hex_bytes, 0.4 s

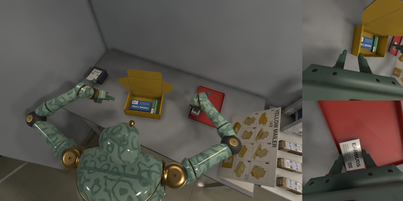R 289 996 514, 13 97 20, 86 -1 -52, 54. L -303 862 532, 47 85 25, 88 -42 -23, 35. Base. Camera 1029, -3 86 51, 100 4 0

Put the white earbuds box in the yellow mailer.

8A3803555800800800878800800800800800800AEE800800800
